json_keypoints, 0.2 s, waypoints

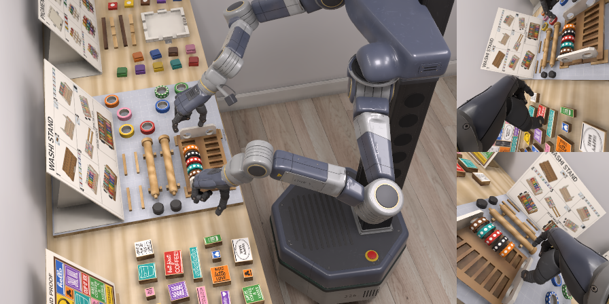R 544 41 105, 10 -2 -99, 96 25 9, 40, tips 15 9 124, 15 84 125, 7 43 71, -10 40 62, -22 39 56. L 521 369 161, 22 26 -94, -75 66 0, 34, tips 15 -13 124, 15 -80 126, 6 -44 74, -10 -40 66, -21 -39 60. Base. Camera 567 1299 1476, -7 -64 -77, -99 13 -2
{"right": {"points": [531.9, 43.4, 224.2, 515.0, 33.9, 102.1, 572.6, 48.7, 107.6], "thumb": [14.6, 9.0, 124.4], "index": [15.0, 84.2, 125.4], "middle": [6.5, 43.2, 71.1], "ring": [-9.8, 40.2, 61.6], "little": [-21.9, 39.3, 55.6]}, "left": {"points": [494.3, 338.6, 274.1, 500.8, 387.2, 161.3, 541.4, 351.8, 161.2], "thumb": [15.1, -12.9, 124.4], "index": [14.8, -80.1, 125.6], "middle": [6.4, -43.6, 73.9], "ring": [-9.6, -40.3, 65.9], "little": [-21.0, -38.7, 59.6]}, "base": [0.0, 0.0, 0.000]}

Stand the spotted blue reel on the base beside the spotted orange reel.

{"right": {"points": [517.6, 20.1, 224.0, 515.9, -16.2, 105.7, 570.6, 8.0, 112.8], "thumb": [14.6, 8.9, 124.4], "index": [15.0, 83.8, 125.4], "middle": [6.5, 43.8, 72.8], "ring": [-9.8, 40.2, 63.6], "little": [-20.9, 39.3, 57.0]}, "left": {"points": [494.3, 338.4, 274.2, 500.9, 387.1, 161.4, 541.3, 351.7, 161.3], "thumb": [15.0, -13.0, 124.4], "index": [15.2, -80.7, 125.6], "middle": [6.4, -43.1, 73.7], "ring": [-9.6, -40.3, 66.1], "little": [-20.8, -38.7, 59.6]}, "base": [0.0, 0.1, 0.000]}
